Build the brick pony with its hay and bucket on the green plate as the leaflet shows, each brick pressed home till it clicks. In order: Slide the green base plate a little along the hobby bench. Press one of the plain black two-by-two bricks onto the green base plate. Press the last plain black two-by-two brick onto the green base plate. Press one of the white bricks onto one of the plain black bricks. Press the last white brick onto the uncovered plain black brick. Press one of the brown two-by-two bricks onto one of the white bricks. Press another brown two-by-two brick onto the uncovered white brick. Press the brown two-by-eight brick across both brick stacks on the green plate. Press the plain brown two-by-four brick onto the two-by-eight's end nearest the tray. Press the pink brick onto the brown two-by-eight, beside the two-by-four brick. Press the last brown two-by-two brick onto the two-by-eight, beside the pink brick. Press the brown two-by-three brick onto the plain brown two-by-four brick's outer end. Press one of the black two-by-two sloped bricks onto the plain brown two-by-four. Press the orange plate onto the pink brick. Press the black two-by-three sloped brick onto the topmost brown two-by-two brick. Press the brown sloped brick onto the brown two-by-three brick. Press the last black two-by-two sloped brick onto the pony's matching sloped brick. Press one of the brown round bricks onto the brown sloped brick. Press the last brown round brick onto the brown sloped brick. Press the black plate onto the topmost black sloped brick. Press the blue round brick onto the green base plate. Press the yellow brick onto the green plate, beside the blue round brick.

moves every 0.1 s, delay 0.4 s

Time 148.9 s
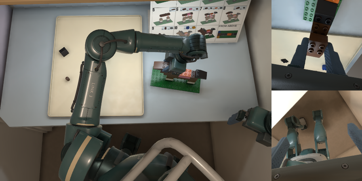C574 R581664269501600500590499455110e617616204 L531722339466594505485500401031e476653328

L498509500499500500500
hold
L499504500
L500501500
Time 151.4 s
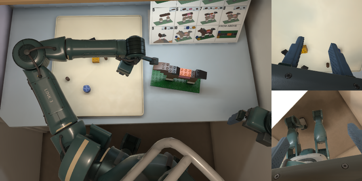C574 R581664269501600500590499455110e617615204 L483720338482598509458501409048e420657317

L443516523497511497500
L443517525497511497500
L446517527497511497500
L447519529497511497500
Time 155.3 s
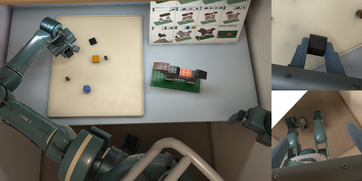C574 R581664269501600500590499455110e617615204 L432737358500600501431501427031e395674292

L558482478500491500500e520486526
L558484480500491499500e525481529
L559485482499490499500
L560486485499490499500
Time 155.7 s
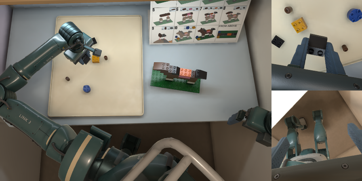C574 R581664269501600500590499455110e617615204 L454727347500600500443500418031e399671298

L561488488500490499500
L562488490500490499500e550481531
L562490492500490499500e554481527
L562491495500490499500e556482522
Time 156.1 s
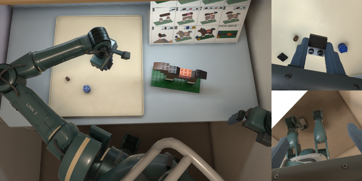C574 R581664269501600500590499455110e617615204 L479720339499600500455500411031e412663312

L563493498500490499500
L561496501500490499500
L558500503500492499500
L551504506500494499500
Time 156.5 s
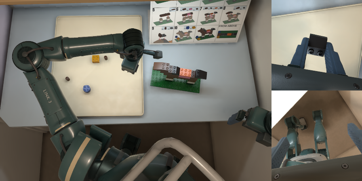C574 R581664269501600500590499455110e617615204 L506715335500600500469500405031e435655324

L536507506500496499500
L519509505
L507507503
hold
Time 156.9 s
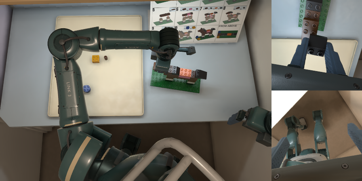C574 R581664269501600500590499455110e617615204 L529714336499600500481500402031e454653328

L500500501
hold
hold
hold
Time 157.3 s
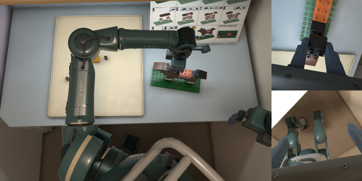C574 R581664269501600500590499455110e617615204 L539717337500600500484500401031e465655329

L499507501
L499514501
L499515500
L499511500
L499506500
L499503501
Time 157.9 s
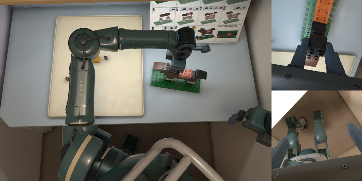C574 R581664269501600500590499455110e617615204 L539719338500600500484500401031e464656330

L499504500
L499506500
L499506500500500501500
L499508500
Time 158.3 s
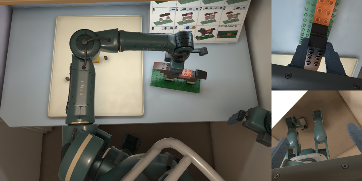C574 R581664269501600500590499455110e617615204 L539723338500600500484500401031e464658330

L498511500
L498512500e501501500
L498511500
L498510500
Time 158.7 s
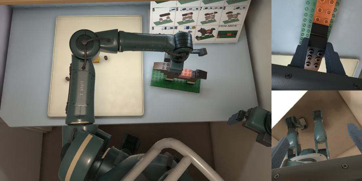C574 R581664269501600500590499455110e617615204 L539724338500600500484500401031e464658330

L499505500
L500501500
L500500500
hold
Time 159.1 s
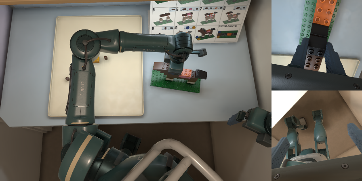C574 R581664269501600500589499455110e617615204 L539725338500600500484500401031e464657330

hold
L500499500500500500510
L500499500500500500508
hold
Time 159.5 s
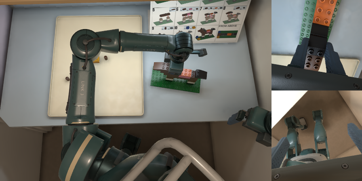C574 R581664269501600500590499455110e617616204 L539725338500600500484500401031e465657330

L500500500
L500495500
L499486500
L488481497
L467483490
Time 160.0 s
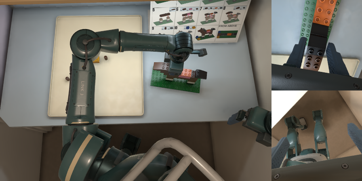C574 R581664269501600500590499455110e617615204 L539725338500600500484500401039e465657330

L451489489500499500493
L443497493
L441505498
L441510504e444509484
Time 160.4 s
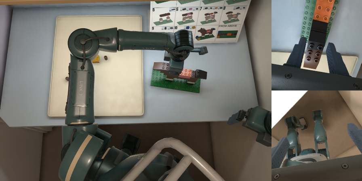C574 R582664269501600500590499455110e617615204 L535719337500600500484500401039e458654329

L442513511500499500500e449512481
L444515516e453515479
L447518521499499501500e460515479
L450520526
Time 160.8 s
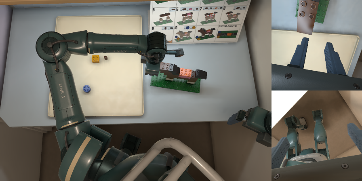C574 R581664269501600500590499455110e617615204 L511718334500600501485501401032e433656324

L454522531500499501500
L458525534
L464528535500499500500
L472530533500499500500
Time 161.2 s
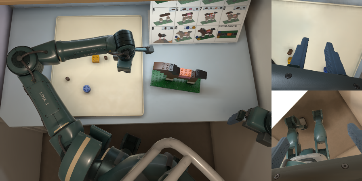C574 R581664269501600500590499455110e617615204 L490724340501600500486500401032e418661317

L481528525
L491522514
L497514506
hold
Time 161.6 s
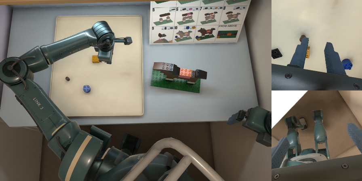C574 R581664269501600500590499455110e617615204 L472735354501600499487499401032e411667311

hold
hold
hold
L500509501
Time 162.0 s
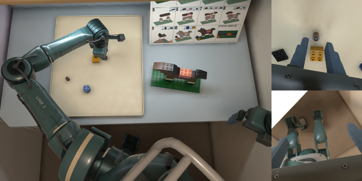C574 R581664269501600500590499455110e617615204 L466744361500600499488499401032e412670313

L500517501
L500520500
L500518500e504501503
L500513500
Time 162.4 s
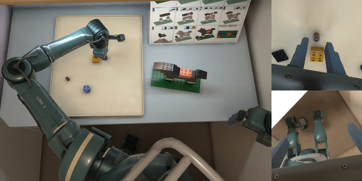C574 R581664269501600500590499455110e617615204 L466746361500600500488500401032e412670313

L500506501
L500503500
hold
hold
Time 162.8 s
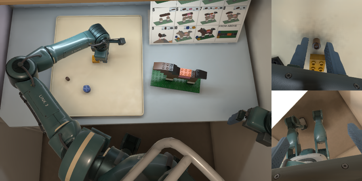C574 R581664269501600500590499455110e617615204 L466753361500600500488500401032e413671314

L500500500500500500468
hold
hold
hold
hold
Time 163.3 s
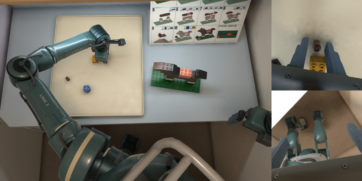C574 R581664269501600500590499455110e617615204 L466754361500600500488500401032e414671314

hold
hold
hold
L501490499
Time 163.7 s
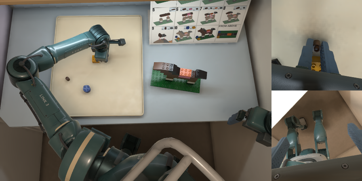C574 R581664269501600500590499455110e617615204 L466754361500600500488500401015e414671314

L504478496
L513464489
L522456481500501500500
L530455476
L537459474e511484507
L542464474499501500500e521482513
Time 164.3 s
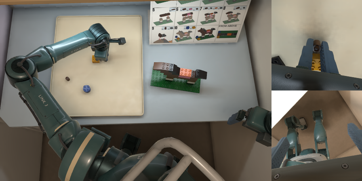C574 R581664269501600500590499455110e617615204 L467750361500600500488500401015e413670314

L547467475
L550472477
L553474480500501500500
L555478483
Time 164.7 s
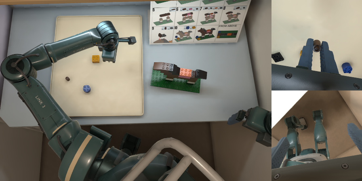C574 R581664269501600500589499455110e617615204 L482729350500600500487501401015e417663316

L556482486e549482515
L554490489500501499500e550487512
L551496493500501499500e547492509
L535505498
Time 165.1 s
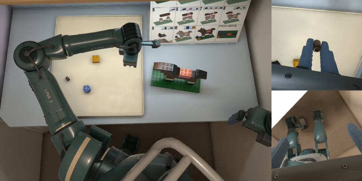C574 R581664269501600500590499455110e617615204 L504717341500600500485500401015e434656324

L518509500
L506508500
hold
hold
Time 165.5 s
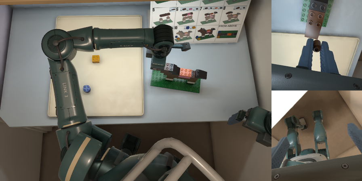C574 R581664269501600500590499455110e617615204 L526713337500600500485500401015e453652328

hold
L500501501
L500504501
L499506500
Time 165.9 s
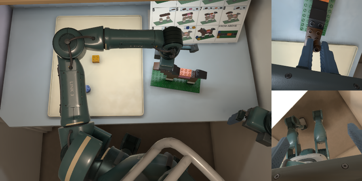C574 R581664269501600500590499455110e617615204 L529716337500600500485500401015e454653328

L499505500
L500504500
L500503500
L500502500
hold
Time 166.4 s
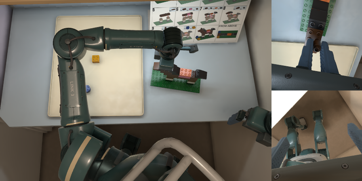C574 R581664269501600500590499455110e617615204 L529717337500600500485500401015e454654329

hold
hold
L500501500
L500502500
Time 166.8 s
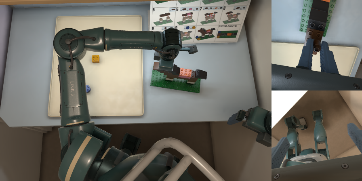C574 R581664269501600500590499455110e617615204 L529718337500600500485500401015e454654329

L500504500
L500504500
L500504500
hold
hold
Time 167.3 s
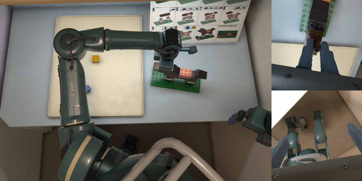C574 R581664269501600500590499455110e617615204 L529719337500600500485500401015e454654329

L500503500
hold
hold
L500503500
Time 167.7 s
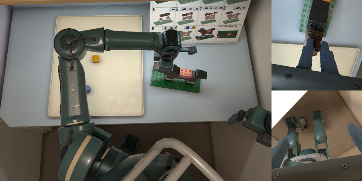C574 R581664269501600500590499455110e617615204 L529720337500600500485500401015e454655329

hold
hold
L500504500
hold
hold
L500502500
L500500500500500500510
L500500500500500500508
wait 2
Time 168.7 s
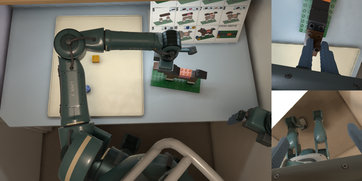C574 R581664269501600500590499455110e617615204 L529720337500600500485500401015e454655329

L499499500
L493494500
L483488500
L464489500
L447494500500500501510
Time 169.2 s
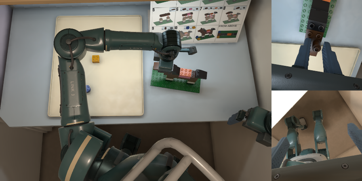C574 R581664269501600500590499455110e617615204 L529720337500600500485500401023e454655329

L440500500
L439503500
L438506500
L437509500
